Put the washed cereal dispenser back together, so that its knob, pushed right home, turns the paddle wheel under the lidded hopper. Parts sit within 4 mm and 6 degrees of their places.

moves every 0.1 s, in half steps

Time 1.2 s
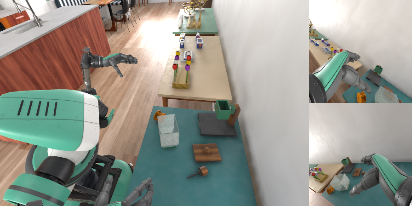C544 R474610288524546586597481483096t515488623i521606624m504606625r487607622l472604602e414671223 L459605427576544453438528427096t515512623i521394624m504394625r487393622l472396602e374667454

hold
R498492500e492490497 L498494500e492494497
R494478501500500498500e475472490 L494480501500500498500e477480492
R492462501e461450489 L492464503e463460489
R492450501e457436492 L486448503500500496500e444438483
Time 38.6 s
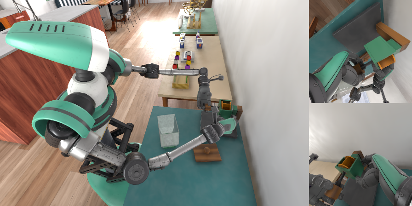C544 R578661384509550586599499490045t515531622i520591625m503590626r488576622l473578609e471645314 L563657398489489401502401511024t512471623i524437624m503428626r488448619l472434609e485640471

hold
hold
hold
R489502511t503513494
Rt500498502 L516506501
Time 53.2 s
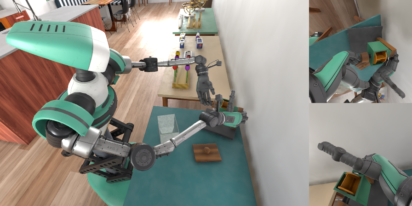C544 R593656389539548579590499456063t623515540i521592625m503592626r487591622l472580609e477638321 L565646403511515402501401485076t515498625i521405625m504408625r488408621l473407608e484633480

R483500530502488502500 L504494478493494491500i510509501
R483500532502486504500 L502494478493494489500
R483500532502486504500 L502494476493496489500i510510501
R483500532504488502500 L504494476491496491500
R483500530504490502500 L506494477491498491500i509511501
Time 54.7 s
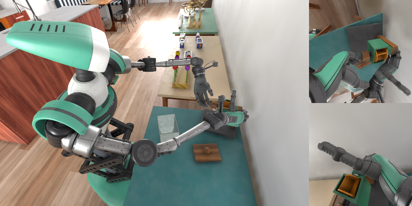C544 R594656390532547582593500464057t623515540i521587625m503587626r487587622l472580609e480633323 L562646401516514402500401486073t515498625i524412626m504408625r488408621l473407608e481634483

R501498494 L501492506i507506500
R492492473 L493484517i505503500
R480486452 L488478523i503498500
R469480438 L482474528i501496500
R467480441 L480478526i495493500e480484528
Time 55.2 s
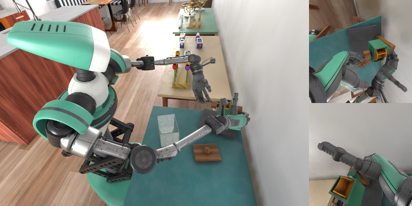C544 R593654384531547583594500465051t623515540i521581626m504580626r488578622l472580609e478634314 L560643404517512402498401487071t515498625i529416626m504408625r488408621l473407608e478633487

R474484452 L482482524i493493500
R485490469 L489488517i494495499
Li496498499
R498500496
Li499499500
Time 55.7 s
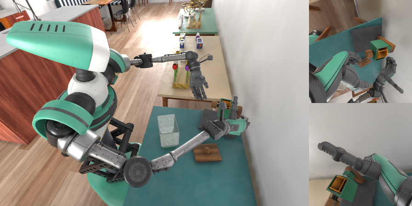C544 R589652376531547583594500465048t623515540i521577625m504578625r488578622l472580609e475635306 L557640409517512402497401487075t515498625i521409625m504408625r488408621l473407608e475631491

hold
R500498500
Lt500501500i500498500m500499500r500501500
Lt500506500i501494500m501495500r500516497l501507502
Lt500510499i502489500m501490500r501543480l504534499
Lt500511498i503489499m502488500r502546460l507552478
Lt501508499i502494499m502491500r502529451l505542454
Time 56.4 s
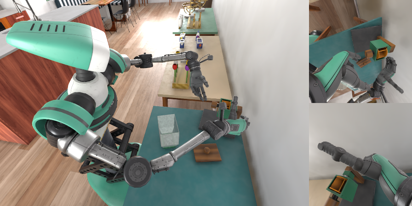C544 R589652376531547583594501465048t623515540i521577625m504578625r488578622l472580609e475635306 L557640408517512402497401487095t515508624i523396625m505398626r489451599l477446605e475631490

Lr501509468l502516458
Lm500498500l499499478
Lr500501497l500499494
R498498496t496493516 L496500498l501500498
R488488481t480482545 L479498486502502498500r500500499l501500498
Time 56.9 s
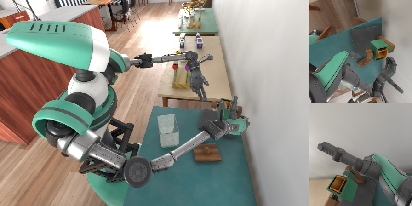C544 R588651375531547583594500465050t623513544i521577625m504578625r488578622l472580609e475635306 L557640408517512402497401487096t516512623i524394624m506394626r490460567l479462563e475631491

R477476462500498500500t454479564 L459496471505506494500
R467460441500492500500t428488561 L446494460517516484500
R458452427500488500500t413503539 L444494459528526473500l500500499
R455448420500484500500 L448494460533534467500
R453448418500480500500t469508503 L453496464535536465500
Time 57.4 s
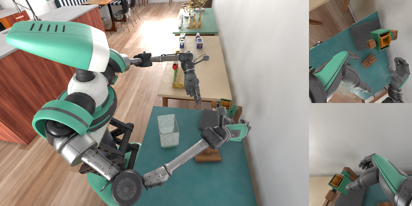C544 R580643361525547584596500471065t523498625i521577625m504578625r488578622l471580609e468632291 L545639400504526404477406474096t516512623i524394624m506394626r490460566l479462561e475629492

R455444418500478500500t492509500 L455496466535536465500l500499499
R453444418500478500500t498510500 L457494466537534465500
R453444418500480500500t500511500 L457494464535534465500
R453446418502480500500t500511500 L455494464535536465500
R455446418502480500500i500495499m500497499 L455496464535536465500
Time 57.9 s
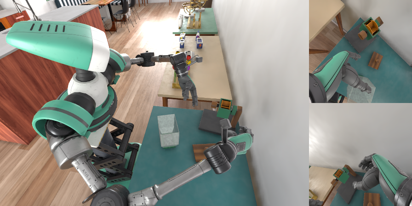C544 R569631343512547587599500486052t515511625i521577625m504578625r488578622l472580609e459628278 L535639392490553415444427461096t516512623i524394624m506394626r490460566l478461560e480626488

R455448420500480500500t500501500i501500500m500499500 L453496462535534465500
R457450425500484500500t500501499i500501500 L453498462535534465500
R462456433500490500500m500501500 L453500462535536465500
R471466448500494500500t500501500i500501500 L453500462535536467500
R479476466 L453502462535534467500
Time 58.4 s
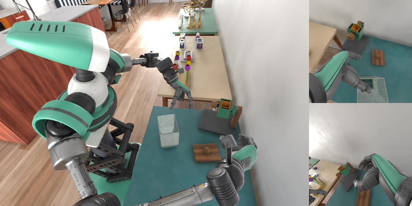C544 R557618323501547588600500499046t515516624i521577625m504577625r488578622l472580609e453624272 L521640383489581443412465467096t516512623i524394624m506394626r490460566l478461560e487624480

R488488483 L451504462537534465500e534480457
L449506462535534465500
L444512459529530469500
L442520459524524478500
R500498500 L453524466513514487500
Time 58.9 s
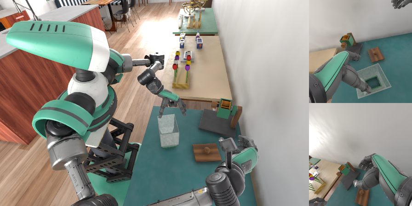C544 R556617321500547588600500499046t515516625i521577625m504577625r488578622l472580609e452623271 L508643374502595469401498488096t516512623i524394624m506394626r490460566l478461560e495621467

L470524479
L487518491500500500500
hold
hold
R500500500
hold
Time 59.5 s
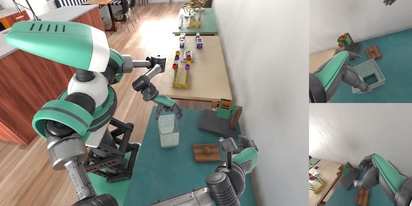C544 R556617321500547588600500499046t515516625i521577625m504577625r488578622l472580609e452623271 L505646372503596471401500490096t516512623i524394624m506394626r490460566l478461560e496623464

L498510500
L496528498
L496538496
L498538498e496510502
L498534500
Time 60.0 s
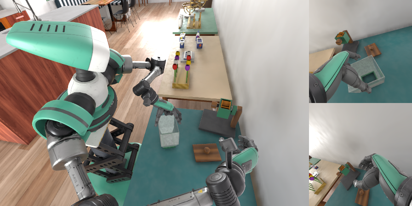C544 R556617321500547588600500499046t515516625i521577625m504577625r488578622l472580609e452623271 L504654371503596471401500490096t516512623i524394624m506394626r490460566l478461560e495625464

L498530500
L498522500
hold
L500502500
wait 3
Lt499493501m500503499
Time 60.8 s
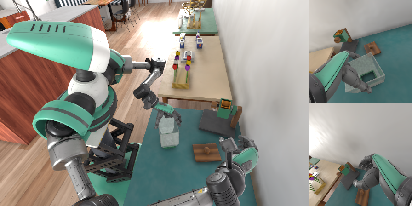C544 R556617321500547588600500499046t515516625i521577625m504577625r488578622l472580609e452624271 L504658371503595470401500490096t516512623i524394624m506394626r490460566l478461560e495627465

Lt499491501m500505499
Lt500492501m500505500
Lt500500501m500506500
Lm500506500
Lt500497500m500501500
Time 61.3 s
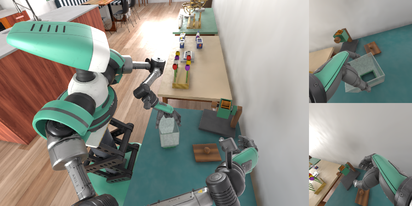C544 R556617321500547588600500499046t515516625i521577625m504577625r488578622l472580609e452624271 L504657371503595470401500490096t515509624i524393624m506400625r490460566l478461560e495627465

Lt500485502i500504502m500502501r500500499l501500499
Lt500478502i499508503m500507501r500500497l501500497
L500496500t500477502i499511503m500512501
L506476501m500513500r500500497l501500497
L516450505t501480501r500500497
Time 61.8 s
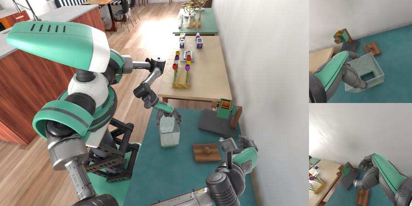C544 R556617321500547588600500499046t515516625i521577625m504577625r488578622l472580609e452624271 L505655371503595470401500490089t514502625i524396625m506399625r490460562l479461556e495626465

L533424511500504500500l500500498
L550410518500510500500r500500497l500500498e500454526
L564408523500516500500e495450537
L573412526500518500500r500499497l500499498
L579420527500518500500
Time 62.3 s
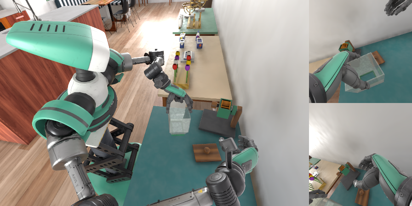C544 R556617321500547588600500499046t515516625i521577625m504577625r488578622l472580609e452623271 L519634376499596471400499501089t515502625i524396625m506399625r490460558l478460553e495616471

L583424527498518500500
L585428529498518498500t500480501r500499498l500499498
L585432529498518498500
L587434531500518498500
L589438530500518498500r500498499e505474494
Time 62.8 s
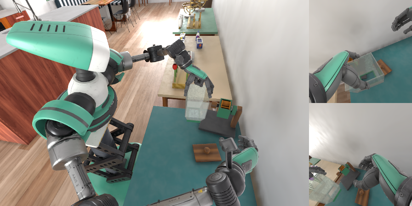C544 R556617321500547588600500499046t515516625i521577625m504577625r488578622l472580609e452623271 L541618383494596471401499517089t515502625i524396625m506399625r490459556l478459551e494611474

L591442530500518498500e507472489
L593446532500518498500
L595452532500518498500
L597456534500518498500
L599466532500516498500
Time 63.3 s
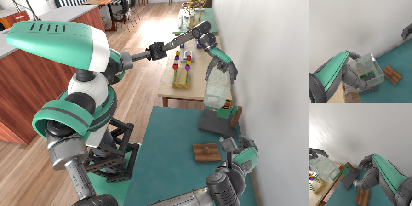C544 R556617321500547588600500499046t515516625i521577625m504577625r488578622l472580609e452623271 L565605391490596472406499533089t514502625i524396625m506399625r490457556l478459551e497604468

L595480532500514498500
L581502527500510498500
L560518521500506498500
L537530513
L517532507
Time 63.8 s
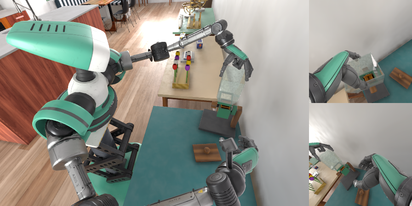C544 R556617321500547588600500499046t515516625i521577625m504577625r488578622l472580609e452623271 L582608396488596473408500539089t514502625i524396625m506399625r490457556l478459551e500601458

L504522502
hold
hold
hold
hold
L500498502498500498500
